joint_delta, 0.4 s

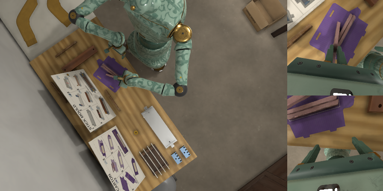R joints 87 24 -91 130 -157 120 64, 370 -60 63, 21 -1 -98, 0 -100 1, 104. L joints 92 42 -95 110 -115 60 -20, 501 74 65, 17 -48 -86, -95 -31 -1, 12. Torso joints 255. Base. Camera 559 317 1528, -5 -3 -100, -62 78 1

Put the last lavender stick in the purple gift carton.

R499500501499500499499500 L507451501430618523270488 B500500500
